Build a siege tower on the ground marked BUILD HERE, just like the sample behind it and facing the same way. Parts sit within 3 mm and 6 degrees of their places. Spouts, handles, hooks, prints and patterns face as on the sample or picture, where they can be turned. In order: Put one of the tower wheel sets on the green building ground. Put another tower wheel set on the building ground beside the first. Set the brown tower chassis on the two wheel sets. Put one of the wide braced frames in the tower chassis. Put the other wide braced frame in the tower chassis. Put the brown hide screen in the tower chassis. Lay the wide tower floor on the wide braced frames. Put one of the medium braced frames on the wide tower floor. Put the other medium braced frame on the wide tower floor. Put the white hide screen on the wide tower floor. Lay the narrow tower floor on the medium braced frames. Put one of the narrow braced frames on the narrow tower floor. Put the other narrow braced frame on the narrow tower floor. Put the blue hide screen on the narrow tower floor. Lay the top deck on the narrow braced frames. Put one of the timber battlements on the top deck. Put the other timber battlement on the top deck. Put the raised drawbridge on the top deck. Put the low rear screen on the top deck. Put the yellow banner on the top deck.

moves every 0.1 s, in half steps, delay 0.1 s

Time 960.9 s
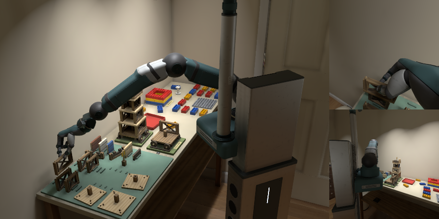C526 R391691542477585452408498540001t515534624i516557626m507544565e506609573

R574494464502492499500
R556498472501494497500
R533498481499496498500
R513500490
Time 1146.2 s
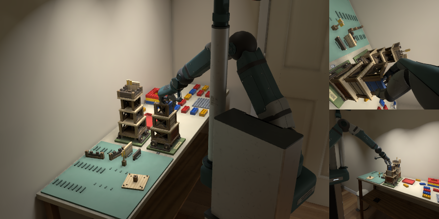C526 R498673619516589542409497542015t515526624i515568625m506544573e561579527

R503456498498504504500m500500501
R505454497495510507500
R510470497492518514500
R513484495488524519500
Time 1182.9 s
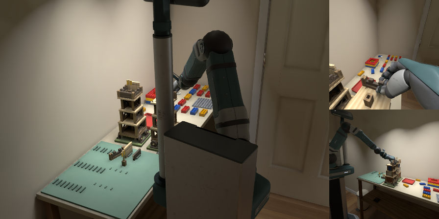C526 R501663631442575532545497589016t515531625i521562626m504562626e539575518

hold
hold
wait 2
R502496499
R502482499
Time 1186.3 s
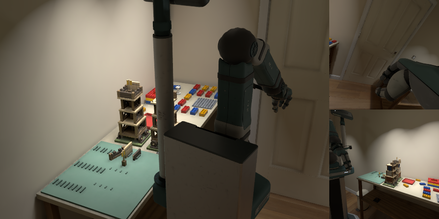C526 R613654564505594533576475560022t515528624i521565625m504565626e546562470

R598504442489518490500
R598504442489516490500
R598504442489516490500
R597502443489514493500
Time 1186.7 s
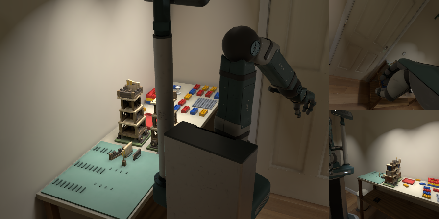C526 R633655553515596525581474552022t515528624i521565625m504565626e549562474

R590504447489514493500
R571502456491510493500
R551502468494506494500
R527500482496504498500
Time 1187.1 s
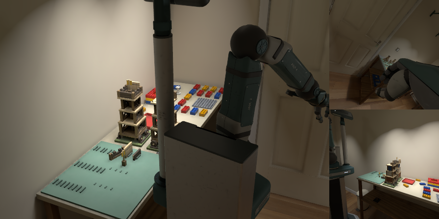C526 R649656543520596518584474547022t515528624i521565625m504565626e555563478

hold
hold
hold
B499500501
B493500505
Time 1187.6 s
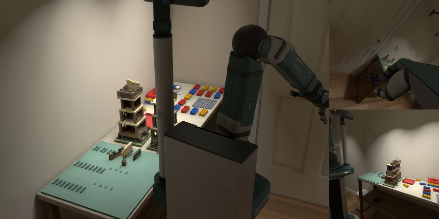C526 R652656542521596516584473547022t515528624i521565625m504565626e556563479

B482500512
B470499521
B459499529
B449498534
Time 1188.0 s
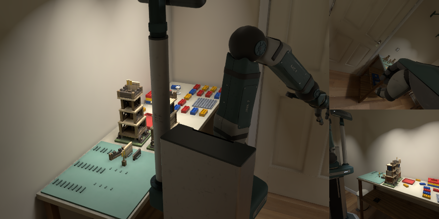C526 R645656540521596517583474550022t515528624i521565625m504565626e552563474

B441498539
R497500499 B436498543
B434497544
B434497545
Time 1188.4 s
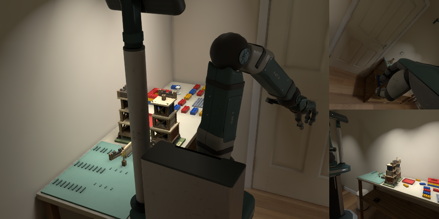C526 R622656531519596519577473558022t515528624i521565625m504565626e537563455

R501500502500500500500 B435497543
B439498540
B446498536
R501502502 B454498531
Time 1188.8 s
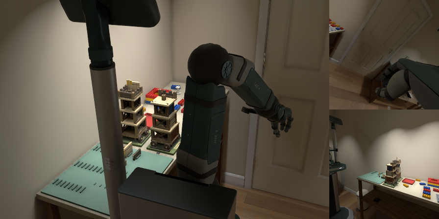C526 R597656519516596522568473568022t515528624i521565625m504565626e523563432

B464499524
B476499515
R504500502 B488500507
R505502504 B497500505
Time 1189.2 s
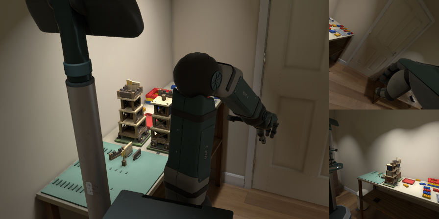C526 R583656509514596523563473573022t515528624i521565625m504565626e516563418

B501500509
B501500518
B500500528
R497500499 B500500536
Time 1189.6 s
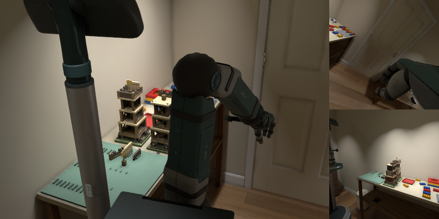C526 R580656511514596523561473574022t515528624i521565625m504565626e515563418

R498500501 B500500544
B500500551
B500500557
B500500563
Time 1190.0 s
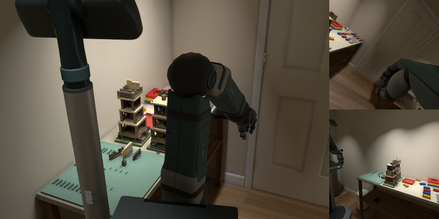C526 R565656520511596525551473582022t515528624i521565625m504565626e512563418

R498500501 B500500569
B500500573
B500500577
B500500580
